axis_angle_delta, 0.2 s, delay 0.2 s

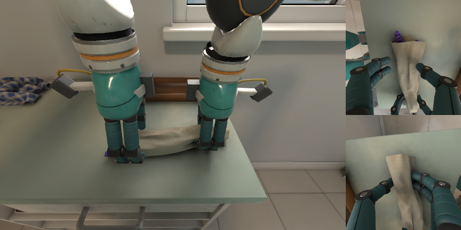R 382 -69 823, 8 0 -100, -100 1 -8, 32, tips 0 -25 145, 12 24 146, -12 24 146. L 349 68 848, 4 0 -100, 100 -1 4, 53, tips 0 36 145, 12 -35 147, -12 -34 147. Base. Head 0 42. Camera 192 0 1048, 74 0 -67, 0 -100 0

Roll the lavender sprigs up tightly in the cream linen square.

right position: -0.3 0.2 0.0; rotation: 0.00 1.00 0.00 1.0; gripper: 4.3; thumb: 0.0 -0.5 0.0; index: 0.0 0.5 0.0; middle: 0.0 0.5 0.0
left position: 0.8 0.2 -0.7; rotation: 0.01 -1.00 0.00 1.9; gripper: 6.8; thumb: 0.0 0.7 0.0; index: 0.0 -0.7 0.0; middle: 0.0 -0.8 0.0
base: 0.0 0.0 0.0
